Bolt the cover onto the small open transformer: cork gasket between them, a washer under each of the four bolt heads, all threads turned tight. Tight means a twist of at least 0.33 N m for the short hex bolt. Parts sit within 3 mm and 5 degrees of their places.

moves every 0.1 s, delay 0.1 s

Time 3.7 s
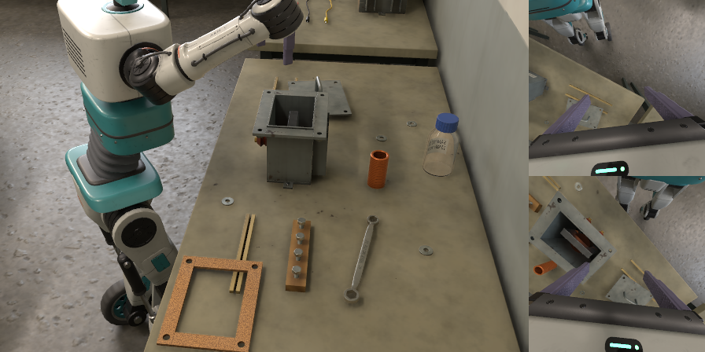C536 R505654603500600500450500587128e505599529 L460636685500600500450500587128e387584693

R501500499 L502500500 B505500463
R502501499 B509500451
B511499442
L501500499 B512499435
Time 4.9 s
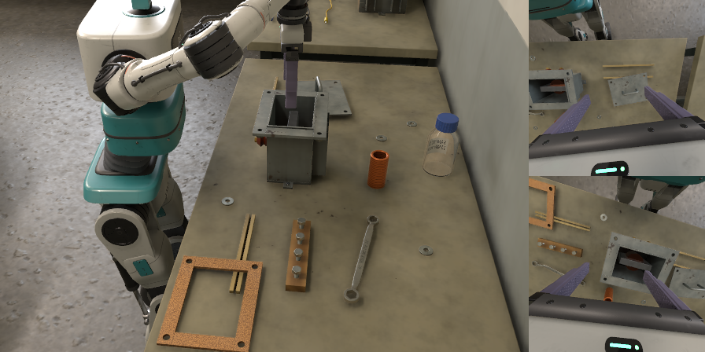C536 R513654545500600500504500600128e474599482 L519636638500600500504500600128e462583684

R500500501 B505499468
L498500501 B503499481
hold
R500500502 L500500502
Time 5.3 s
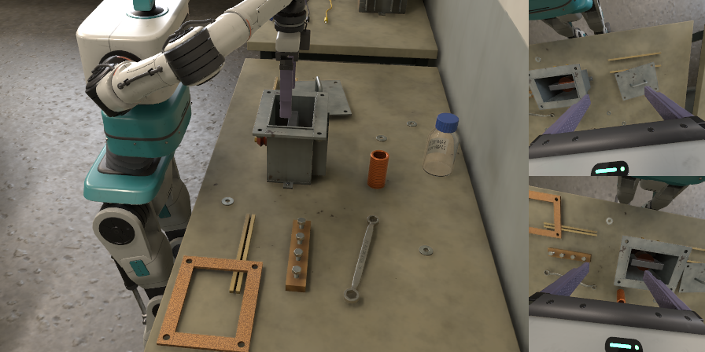C536 R512654538500600500510500599128e469599478 L524636631500600500510500599128e469584681

hold
hold
hold
R497506488500505500460
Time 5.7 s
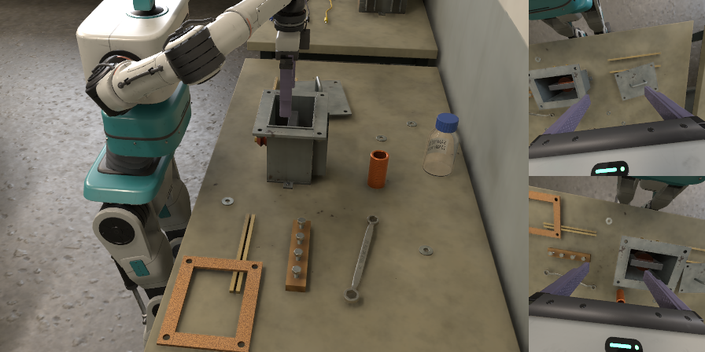C536 R512654539500600500510500600128e469599478 L524636631500600500510500599128e469584681

R494513475500511500460
R492520464500517500460
R491523457500520500500
R490524454500521500500e471516468
